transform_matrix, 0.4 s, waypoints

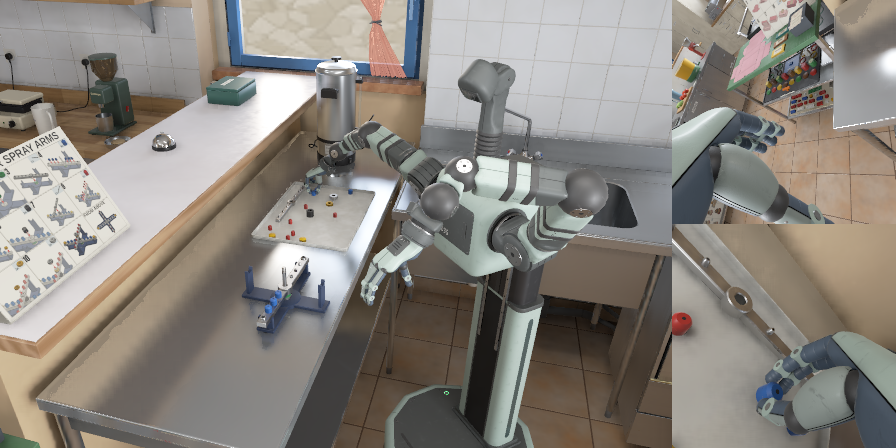R 190 -807 36, 0 0 -100, 69 -72 0, 13, tips 12 27 105, 20 52 106, 5 53 105, -8 34 53. L 494 266 355, 0 0 -100, -100 0 0, 81, tips 13 10 103, 18 -89 104, 3 -89 105, -11 -90 102. Base. Camera 975 1039 1005, -38 -79 -49, -90 43 0
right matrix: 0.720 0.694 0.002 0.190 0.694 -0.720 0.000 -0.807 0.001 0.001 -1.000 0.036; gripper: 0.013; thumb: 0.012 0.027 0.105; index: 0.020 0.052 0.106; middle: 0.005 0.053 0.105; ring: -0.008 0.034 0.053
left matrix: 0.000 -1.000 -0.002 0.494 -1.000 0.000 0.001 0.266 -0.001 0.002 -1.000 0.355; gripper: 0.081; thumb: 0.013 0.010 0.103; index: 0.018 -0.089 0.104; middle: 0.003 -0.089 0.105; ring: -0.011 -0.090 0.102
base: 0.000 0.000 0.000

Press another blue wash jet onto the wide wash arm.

right matrix: 0.721 0.693 -0.006 0.220 0.693 -0.721 0.003 -0.753 -0.002 -0.006 -1.000 0.085; gripper: 0.000; thumb: 0.014 0.036 0.103; index: 0.019 0.047 0.105; middle: 0.005 0.049 0.104; ring: -0.008 0.034 0.051
left matrix: 0.000 -1.000 -0.001 0.494 -1.000 0.000 -0.001 0.267 0.001 0.001 -1.000 0.354
